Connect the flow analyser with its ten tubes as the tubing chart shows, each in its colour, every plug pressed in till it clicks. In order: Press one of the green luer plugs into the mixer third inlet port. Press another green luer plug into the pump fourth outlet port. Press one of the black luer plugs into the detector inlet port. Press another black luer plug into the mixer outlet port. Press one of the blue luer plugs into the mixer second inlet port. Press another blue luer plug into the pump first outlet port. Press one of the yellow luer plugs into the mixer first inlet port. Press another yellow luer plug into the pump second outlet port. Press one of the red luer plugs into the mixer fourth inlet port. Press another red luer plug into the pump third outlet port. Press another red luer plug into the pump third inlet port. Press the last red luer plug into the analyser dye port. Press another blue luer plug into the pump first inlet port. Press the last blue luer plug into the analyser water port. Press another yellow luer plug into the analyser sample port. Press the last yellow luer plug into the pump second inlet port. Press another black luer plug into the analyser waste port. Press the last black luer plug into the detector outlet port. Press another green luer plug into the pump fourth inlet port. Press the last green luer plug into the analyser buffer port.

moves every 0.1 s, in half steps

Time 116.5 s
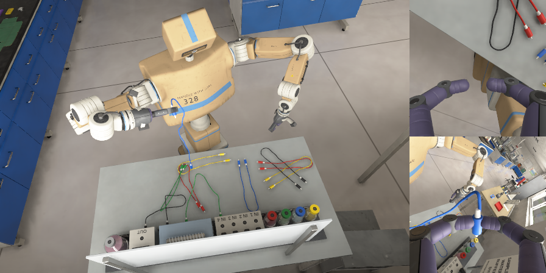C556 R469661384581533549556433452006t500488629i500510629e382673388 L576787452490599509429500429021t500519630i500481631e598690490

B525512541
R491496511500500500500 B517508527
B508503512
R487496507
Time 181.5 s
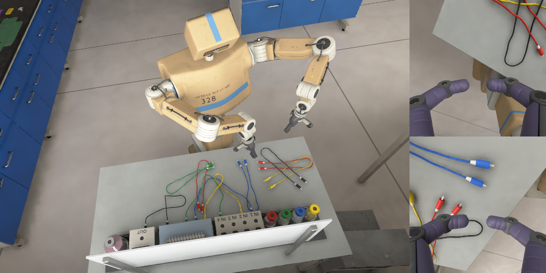C556 R533806425512599507453500589022t500480630i500519631e481709402 L589787447491599510425500434021t500519630i500481631e613690483

B463462430
B461460427
B462461430
B466465437
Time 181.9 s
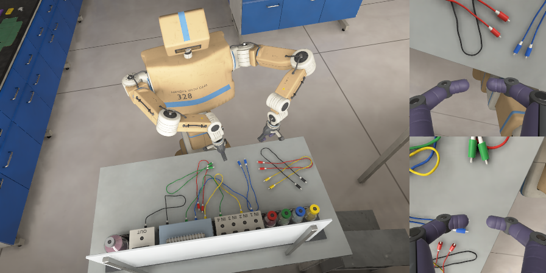C556 R497806424514599504473500596022t500480630i500519631e442709413 L556787433493599512413500451021t500519630i500481631e587690464

B471469445
B478476457
B484483470
B492491484
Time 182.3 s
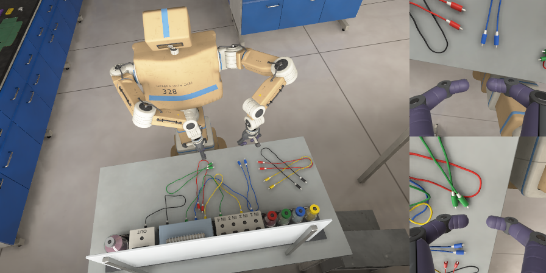C556 R474806427514599502486500599022t500480630i500519631e418709424 L534787428495599513407500463021t500519630i500481631e569690455

hold
hold
hold
hold
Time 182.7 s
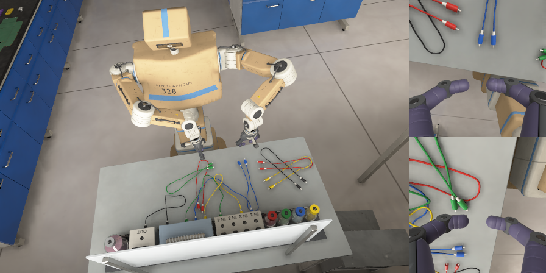C556 R474806427514599502487500599022t500480630i500519631e416709424 L534787428495599513407500464021t500519630i500481631e568690454

hold
hold
hold
hold
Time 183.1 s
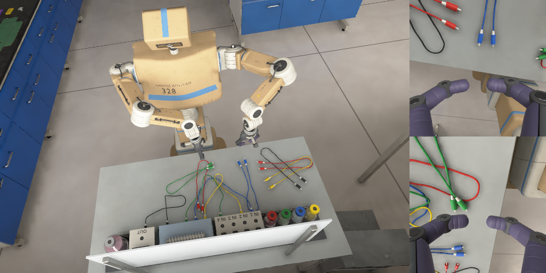C556 R473806428514599502487500599022t500480630i500519631e416709424 L533787428495599513407500464021t500519630i500481631e568690454

hold
R495520503
R492542504
R490558503e502554504
